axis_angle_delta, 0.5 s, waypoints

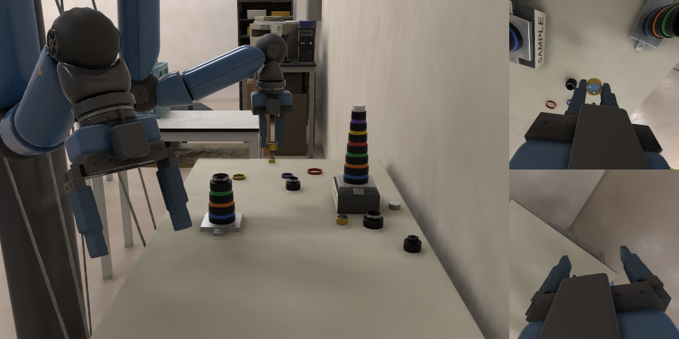R 395 -398 243, 36 -21 -91, -50 -87 0, 94. L 321 343 160, 0 1 -100, -91 -41 0, 30. Base. Camera 689 -862 480, -31 90 -30, 95 32 -1

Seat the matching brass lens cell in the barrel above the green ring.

right position: 0.0 0.0 0.0
left position: -4.4 -11.5 -0.9; rotation: -0.05 -0.02 1.00 11.0; gripper: 2.0
base: 0.0 0.0 0.0
